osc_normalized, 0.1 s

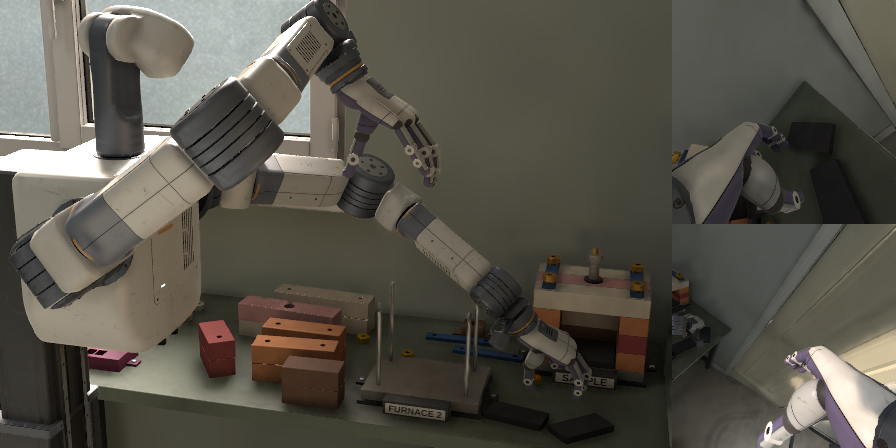R 450 26 544, 0 0 -100, 100 0 0, 96, tips 15 -12 123, 21 106 124, 4 106 125, -13 107 122, -28 104 102. L 686 397 62, 4 26 -96, -100 3 -3, 64, tips 15 -7 124, 24 -87 126, 6 -86 125, -10 -40 66, -21 -39 59. Base. Camera 730 -1313 896, -25 92 -30, 97 26 0

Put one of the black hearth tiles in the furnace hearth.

[0.000, 0.000, 0.000, 0.000, 0.000, 0.000, -1.00, 0.000, 0.000, 0.000, 0.000, 0.000, 0.000, 0.000, 0.000, 0.000, 0.000, 0.000, 0.000, 0.000, 0.000, 0.000, -0.024, -0.005, 0.002, -0.023, 0.002, 0.118, -0.35, 0.000, 0.000, 0.000, 0.000, 0.000, 0.000, 0.000, 0.000, 0.000, 0.000, 0.000, 0.000, 0.000, 0.000, 0.000, 0.000, 0.000, 0.000]
